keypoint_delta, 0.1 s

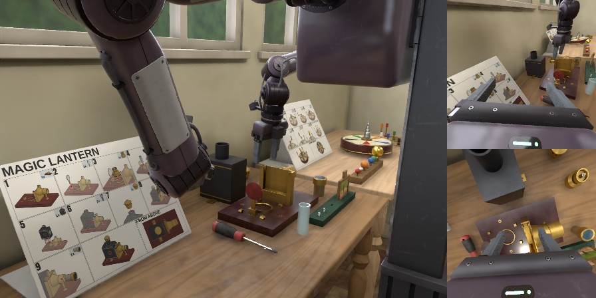R 140 321 1155, -9 99 14, 75 -3 66, 72. L -85 238 809, -1 19 98, 96 26 -4, 110. Base. Camera 1292, 0 25 97, 100 -2 0

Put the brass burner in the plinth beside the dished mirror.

R519504552494499521506496506 L500500500 B500500500
